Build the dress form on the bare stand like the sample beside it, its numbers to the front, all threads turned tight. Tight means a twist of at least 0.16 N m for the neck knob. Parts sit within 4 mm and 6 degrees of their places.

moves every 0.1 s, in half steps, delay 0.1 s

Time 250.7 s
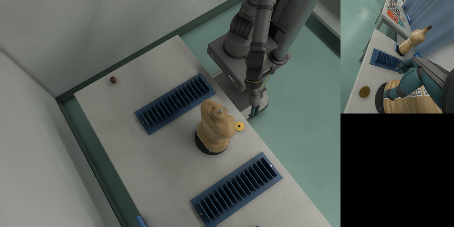C569 R570762354500600501502501400060t513503605i518576606m503575606e577682451

R492620499498502500500
R492620499
R494618499e452522400
R496608499
R498590500500500500500
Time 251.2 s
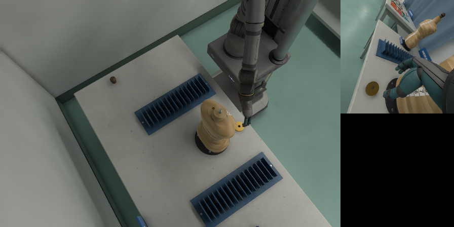C569 R569790354500600500500500400060t513503605i518576606m503575606e565684431

R496554501
R496524501
hold
R498498500
hold
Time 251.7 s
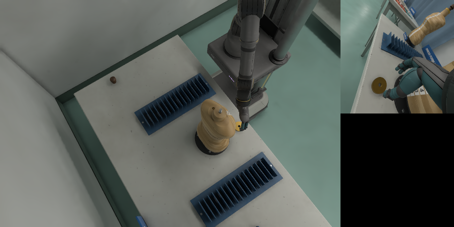C569 R569802354500600500500500400060t513503605i518576606m503575606e561688420

hold
hold
R498522500
R500546500
R500568500
R500572500
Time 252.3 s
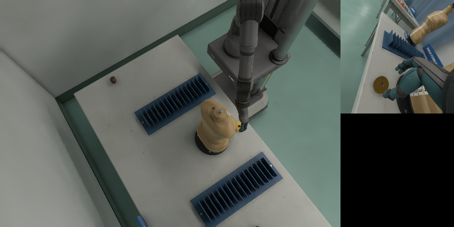C569 R569807354500600500500500400060t513503605i518576606m503575606e560690417

R498566500
R498554500
R498532500
hold
hold
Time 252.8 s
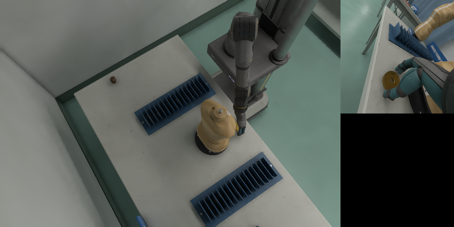C569 R569820353500600500500500400060t513503605i518576606m503575606e556699405

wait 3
R500502502
R500506502
R500510502
R498510500
R498498502m500501500
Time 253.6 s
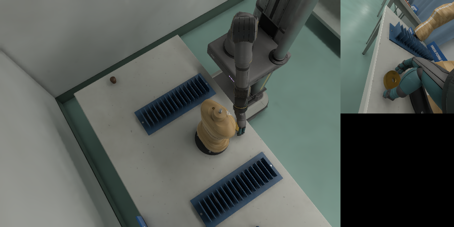C569 R569821353500600500500500400060t513503605i518576606m503575605e556700404

hold
hold
hold
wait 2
Rt500504500i500497500m500496500
Rt500505500m500495500
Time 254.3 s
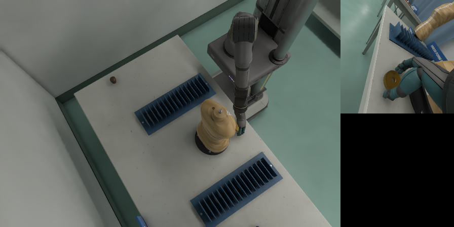C569 R569821354500600500500500400060t513503605i518576606m504576605e556700404

Ri500497500m500495500
Rt500505500i500496500m500495500
Rt499504500m500495500
Rt499504500i500496500m500495500
Rt500499500i500496500m500495500
